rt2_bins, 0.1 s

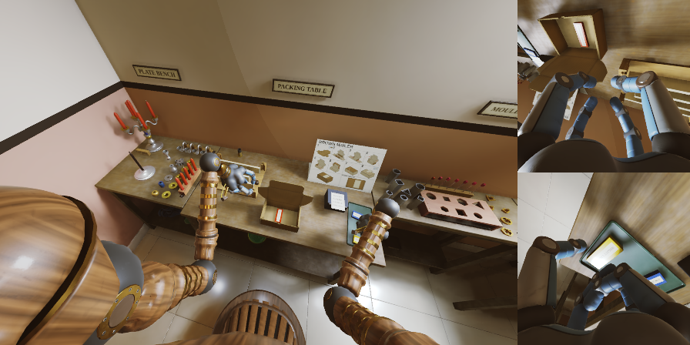R 575 -438 846, -3 -12 -99, 97 -23 0, 73, tips 0 -56 180, -25 0 113, 0 37 179, 16 0 147. L 630 210 1024, 34 -41 -85, -55 65 -53, 44, tips 0 32 179, 32 0 179, 0 -31 179, -32 0 179. Base. Camera 112 19 1755, 64 16 -75, 24 -97 0

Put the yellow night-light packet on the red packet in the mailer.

0 128 128 128 128 128 128 171 128 131 128 128 128 128 128 128 128 128 128 128 128 128 128 128 128 128 198 128 128 128 128 128 128 128 128 128 128 128 128 128 128 128
